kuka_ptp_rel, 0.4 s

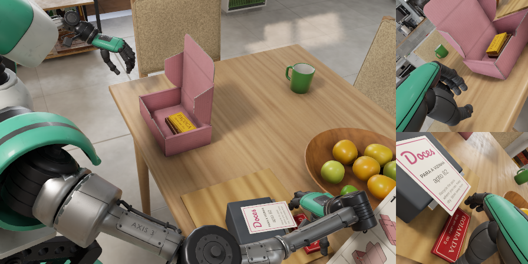R joints 64 57 -50 54 108 -78 -88, 566 -433 793, 7 -2 -100, 31 95 1, 96, tips 15 -25 116, 21 114 119, 4 114 120, -13 115 117, -27 109 99. L joints 8 72 1 100 113 -51 -53, 513 343 867, 21 -23 -95, -63 71 -31, 26, tips 15 -26 124, 21 -67 125, 4 -68 126, -13 -68 122, -27 -70 109. Torso joints 199. Base. Camera -19 -704 1591, 49 58 -65, 78 -62 3

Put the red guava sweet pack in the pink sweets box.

R: PTP_REL {A1 0.76, A2 -0.45, A3 -3.26, A4 -1.74, A5 2.05, A6 1.52, A7 -1.69}
R: SET_thumb({thumb_x 0.0, thumb_y 0.9, thumb_z 0.1})
R: SET_index({index_x 0.4, index_y -0.6, index_z -0.2})
R: SET_middle({middle_x 0.0, middle_y -0.2, middle_z 0.6})
L: PTP_REL {A1 0.06, A2 -0.04, A3 -0.10, A4 -0.04, A5 -0.03, A6 0.00, A7 -0.02}
L: GRIP(26.0)
